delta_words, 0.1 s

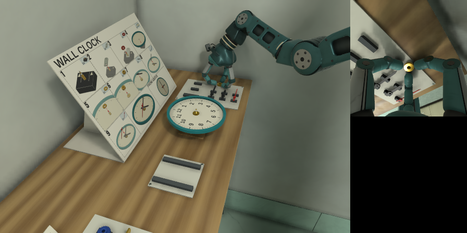R 163 488 883, 0 100 0, 100 0 -1, 26, tips 0 -21 136, 18 11 137, -18 11 137. Base. Camera 1354, -1 58 81, 100 2 0

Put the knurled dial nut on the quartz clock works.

R right 0 close 6t500505500i496497500m505497500 B500500500
